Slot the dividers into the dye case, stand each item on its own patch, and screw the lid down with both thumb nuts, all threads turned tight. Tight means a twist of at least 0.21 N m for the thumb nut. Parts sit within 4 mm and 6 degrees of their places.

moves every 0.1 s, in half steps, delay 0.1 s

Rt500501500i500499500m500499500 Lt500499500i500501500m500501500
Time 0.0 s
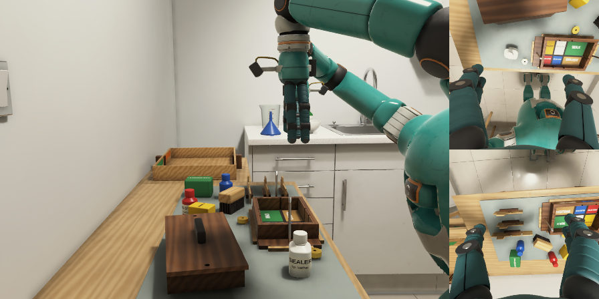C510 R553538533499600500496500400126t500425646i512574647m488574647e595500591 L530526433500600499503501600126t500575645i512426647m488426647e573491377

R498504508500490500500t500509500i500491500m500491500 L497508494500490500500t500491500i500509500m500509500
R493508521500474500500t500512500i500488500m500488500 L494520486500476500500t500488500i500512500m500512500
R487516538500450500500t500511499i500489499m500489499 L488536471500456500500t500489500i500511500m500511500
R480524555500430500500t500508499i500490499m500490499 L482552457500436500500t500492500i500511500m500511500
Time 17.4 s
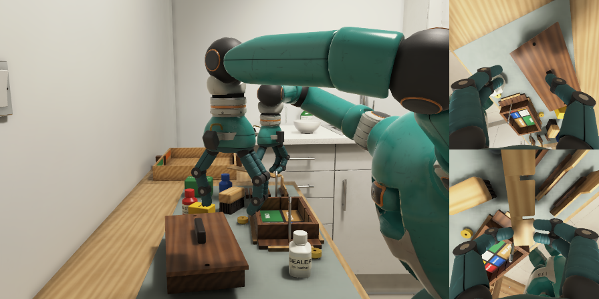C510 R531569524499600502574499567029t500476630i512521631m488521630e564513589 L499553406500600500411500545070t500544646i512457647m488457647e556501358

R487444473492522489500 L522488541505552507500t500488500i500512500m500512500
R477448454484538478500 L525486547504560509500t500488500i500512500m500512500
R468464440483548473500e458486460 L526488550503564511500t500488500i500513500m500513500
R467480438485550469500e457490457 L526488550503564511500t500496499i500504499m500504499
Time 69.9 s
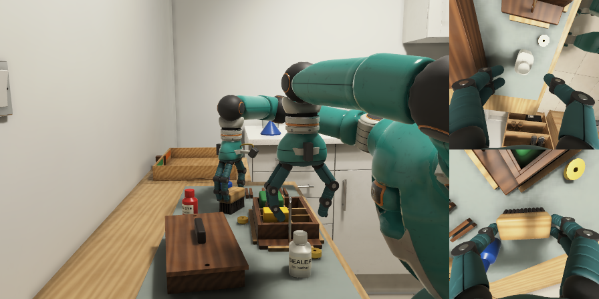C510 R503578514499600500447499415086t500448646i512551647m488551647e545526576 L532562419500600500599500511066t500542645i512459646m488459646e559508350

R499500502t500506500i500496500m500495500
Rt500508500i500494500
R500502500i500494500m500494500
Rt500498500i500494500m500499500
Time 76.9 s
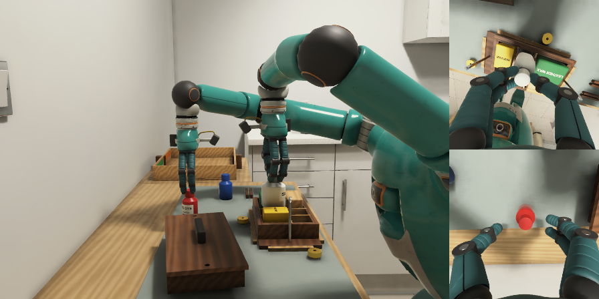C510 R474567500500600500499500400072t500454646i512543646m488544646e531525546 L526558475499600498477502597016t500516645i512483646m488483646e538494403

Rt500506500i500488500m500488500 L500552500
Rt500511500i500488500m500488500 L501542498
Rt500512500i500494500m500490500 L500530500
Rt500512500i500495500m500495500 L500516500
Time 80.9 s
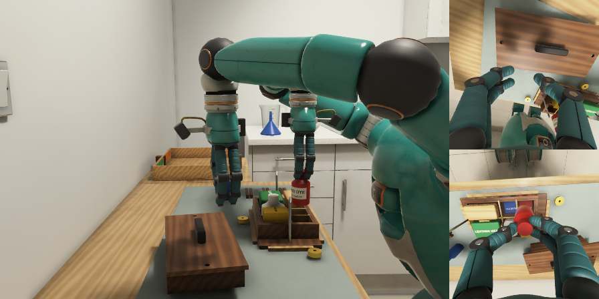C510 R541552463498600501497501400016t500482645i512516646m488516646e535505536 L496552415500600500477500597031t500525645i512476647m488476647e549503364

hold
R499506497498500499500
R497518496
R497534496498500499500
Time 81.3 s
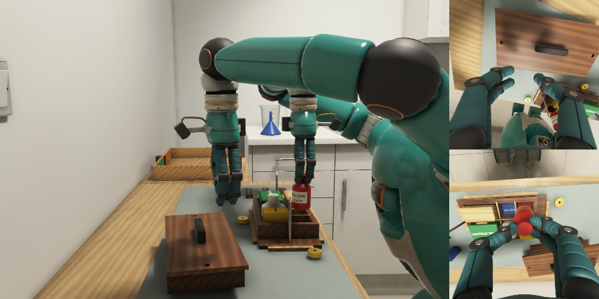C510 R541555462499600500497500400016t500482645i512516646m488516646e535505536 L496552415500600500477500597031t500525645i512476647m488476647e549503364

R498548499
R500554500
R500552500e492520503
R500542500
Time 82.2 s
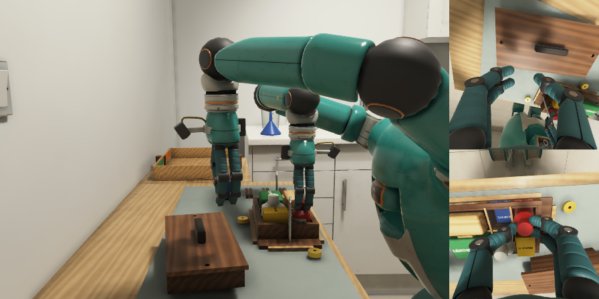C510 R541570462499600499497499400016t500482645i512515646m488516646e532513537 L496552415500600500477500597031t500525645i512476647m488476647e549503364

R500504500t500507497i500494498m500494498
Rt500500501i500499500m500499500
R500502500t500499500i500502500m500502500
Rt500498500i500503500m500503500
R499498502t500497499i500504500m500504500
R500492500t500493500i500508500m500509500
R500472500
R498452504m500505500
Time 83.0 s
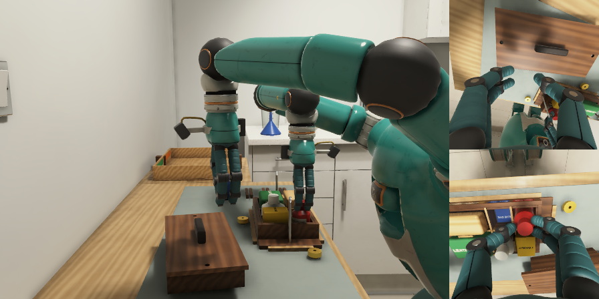C510 R541570462499600499497499400024t500478645i512519646m488519646e532513537 L496552415500600500477500597031t500525645i512476647m488476647e549503364

R489432517500498500500
R480428539500492500500
R462456573500486500500e520492569
R449490602500480500500e523512594
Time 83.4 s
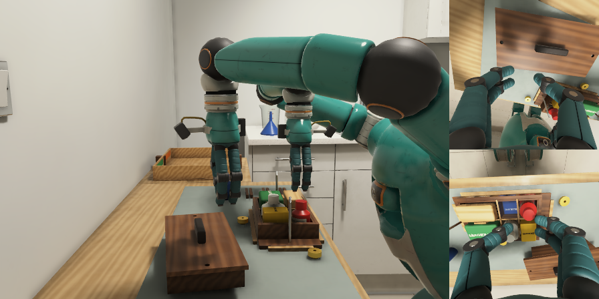C510 R539557466499600499499499400035t500473645i512525646m488526646e535508541 L496552415500600500477500597031t500525645i512476647m488476647e549503364

R441508616500476500500
R440510615502476501500
R442512614502478501500
R440510613502478501500
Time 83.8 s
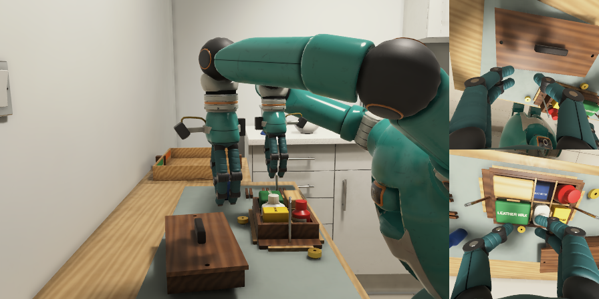C510 R528556486499600498513498401035t500473645i512525646m488526646e540513562 L496552415500600500477500597031t500525645i512476647m488476647e549503364

R442510614502476501500e544518571
R442510614502476501500
R442508614502476501500
R441510612503476499500
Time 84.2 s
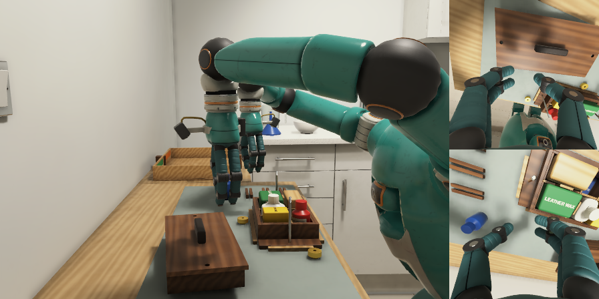C510 R514558513499600499532499405035t500473645i512525646m488526646e549518578 L496552415500600500477500597031t500525645i512476647m488476647e549503364

R443510608503478499500
R450508600502480501500
R463506575501484503500
R475504548502490501500e510498507
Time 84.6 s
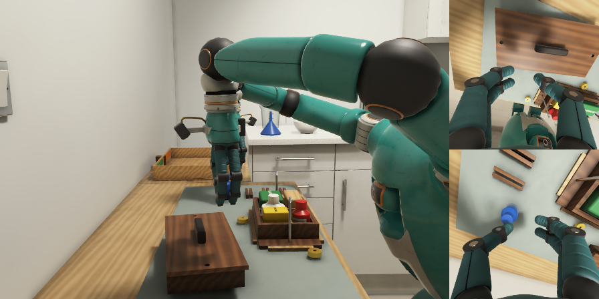C510 R502560537500600500546500411035t500473645i512525646m488526646e556522585 L496552415500600500477500597031t500525645i512476647m488476647e549503364

R489502521
R495500504500498500500
hold
R500500500
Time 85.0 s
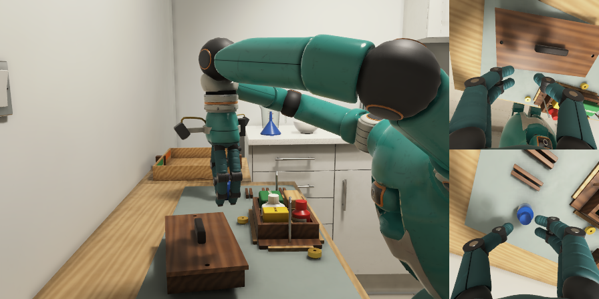C510 R499561543500600500551500414035t500473645i512525646m488526646e557522586 L496552415500600500477500597031t500525645i512476647m488476647e549503364

R500504500t500504500i500497500m500496500
R499524497t500502500i500499500m500498500
R496546495t500507498i500495499m500494499
R496552498t500501500i500500501m500499500
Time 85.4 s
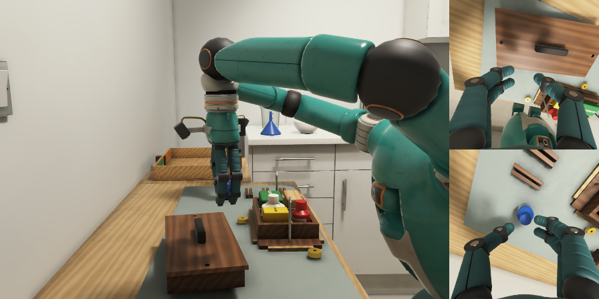C510 R499562543499600500551500414032t500475645i512524646m488524646e557523587 L496552415500600500477500597031t500525645i512476647m488476647e549503364

R498544499499500502500t500506499i500495500m500495499
R502526501t500499501i500499501m500500501
Rt500504499i500496499m500496499
Rt500498501i500501500m500502501
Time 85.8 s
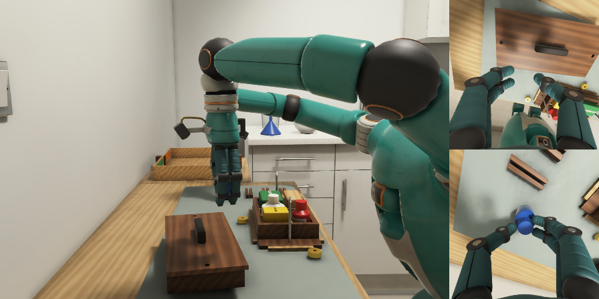C510 R498572543499600499551500414024t500480644i512521646m488520646e557526588 L496552415500600500477500597031t500525645i512476647m488476647e549503364

Rt500498501
hold
Rt500504500i500496500m500495500 L498502504500494500500t500499500i500501500
R499502497t500505500 L493506510500472500500
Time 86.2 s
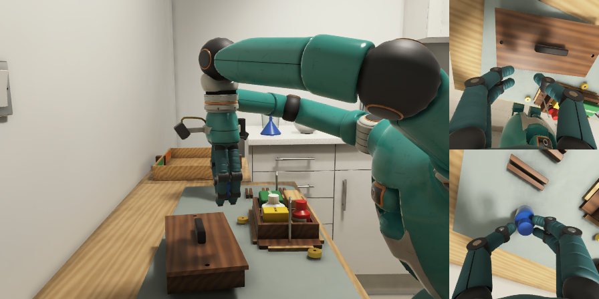C510 R498572543499600499551500414026t500478645i512521646m488521647e557526588 L496552415500600500477500597031t500525645i512476647m488476647e549503364

Rt500505500m500494500 L485514519500448500500
R498502499t500499500i500496500m500499500 L477520526500422500500
Rt500501499i500500501m500498499 L474522532500406500500
Rt500508498i500496499m500494498 L472524535500400500500e480490539
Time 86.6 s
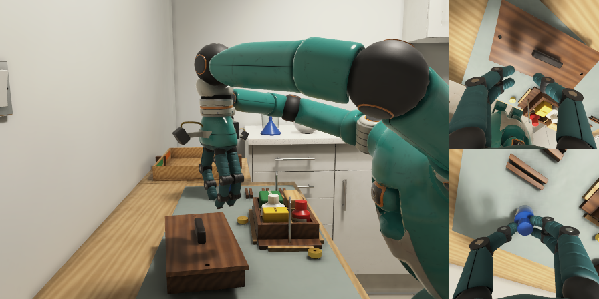C510 R498572542499600499551500414020t500481646i512517646m488518647e557526588 L493555419500600500444500583030t500524645i512477647m488476647e546503367

R501496498t500513495i500493497m500490496 L472524537500398500500e480490542
R506478492500498500500i500492497m500491497 L472522535500400500500e480492542
R516460474500494500500t500512496i500491497m500490497 L474522532500406500500
R535448442500488500500 L481516524500426500500
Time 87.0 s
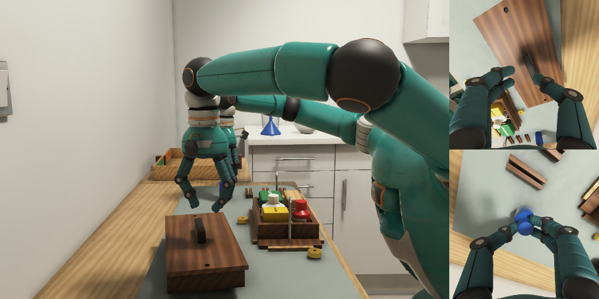C510 R499571542499600499551500414017t500483645i512517646m488517647e557525587 L488559426500600500405500532030t500524645i512477647m488476647e541501376

R552446414500484500500t500512495i500490496m500488496 L487514516500450500500
R561444401500480500500t500514494i500489496m500487495e475470466 L493506505500476500500
R563446397500480500500t500515494i500488496m500486495e471466460
R566450397500480500500
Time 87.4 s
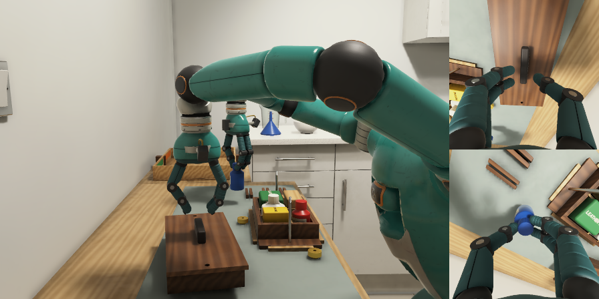C510 R509559526498600500560501420016t500483645i512516646m488517647e553521583 L484563430500600499401500484030t500524645i512477647m488476647e539502381

R567456395500480500500
R567468393499478497500
R568478391499478497500e461470428 L500500500
R569482390498478499500
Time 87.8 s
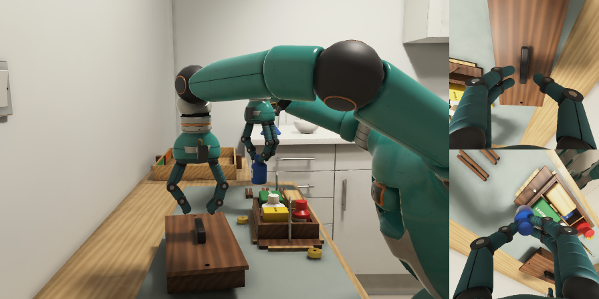C510 R523550503498600500572501431016t500483645i512516646m488517647e545515571 L484562430500600499401500484030t500524645i512477647m488476647e539501381

R567486393498478499500
R564500400498480499500
R552516419500484500500
R529532454
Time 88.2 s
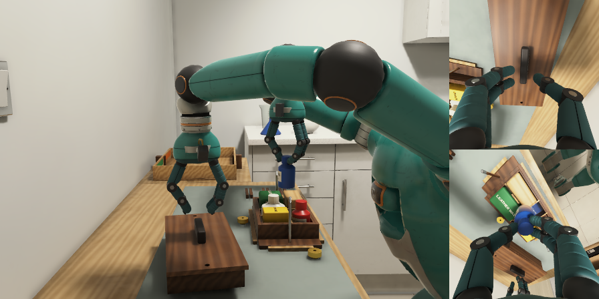C510 R538548481499600500582501443016t500483645i512516646m488517647e538509553 L484562430500600500401500484030t500524645i512477647m488476647e539502381

R507536486498498499500e494510495
R499524502e499508506
hold
hold
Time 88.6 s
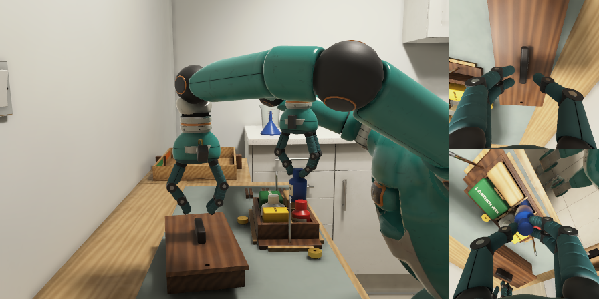C510 R541554475499600500584501446016t500483645i512516646m488517647e535510548 L484562430500600500401500485030t500524645i512477647m488476647e539502381

R497504501496500498500 L500524496t500499500i500502500m500502500
R496512500495500497500 L500548496m500501500
R497530501 L499556497t500494499i500506499m500505499
R500546500 L498544499t500499500i500502500m500501500
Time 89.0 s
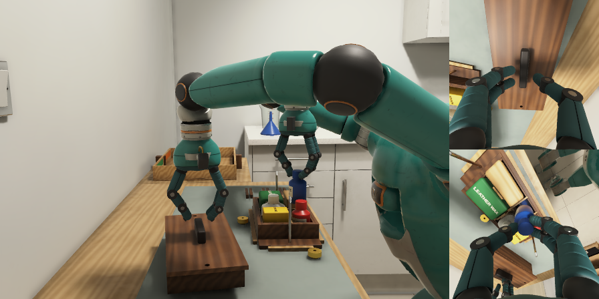C510 R541556475500600498584499446016t500483645i512516646m488517647e535512549 L484567430500600499401500485028t500523645i512478647m488477647e538503380

R502554501 L501526498t500493498i500506498m500506498
R500552500 Lt500500501i500501500m500502500
R500544500 L500502500t500497499i500503499m500502499
R500532500 Lt500502501i500498501m500499501
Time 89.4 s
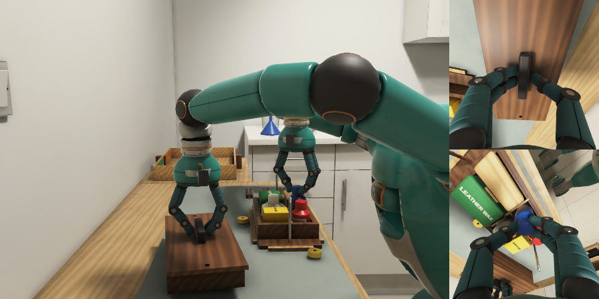C510 R541566475500600498584499446016t500483645i512516646m488516647e533518550 L484573429500600500401500485019t500518644i512483646m488482645e538506379

R500516500 L500500500
hold
hold
hold
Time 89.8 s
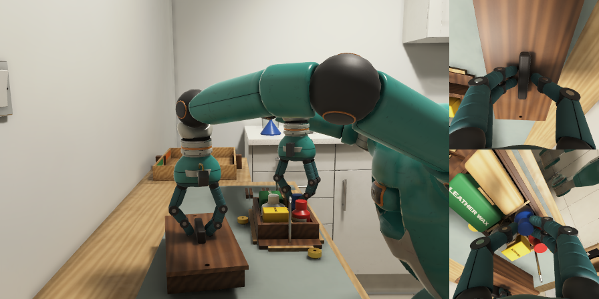C510 R541570475500600497584499446016t500483645i512516646m488517647e533520550 L484574429500600500401500485022t500520645i512481647m488481646e538506379

Rt500508497i500494498m500493498 Lt500496500i500505500m500504500
Rt500499500i500499500m500499500 L500502500
R500500500t500498500i500501500m500501500 Lt500496500i500505500m500504500
Rt500498500i500503500m500503500 Lt500496500i500502500m500504500
R499498502t500497500i500504500m500504500 Lt500498500i500500499m500504500
R499492502t500492500i500509500m500509500 Lt500499500i500502500m500501500
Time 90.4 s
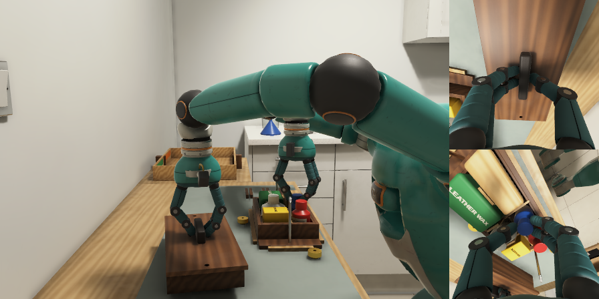C510 R541570475500600497584499446020t500481645i512518647m488518647e533520550 L484574429500600500401500485014t500516645i512485647m488485647e538506379

R500472500e506478501 Lt500490496i500509497m500507497
R495454504i500505500m500505500 L500498500t500481491i500517494m500514494
R475452534 L500478500t500475486i500521490m500519491
R451460567 L501452503t500476487i500520491
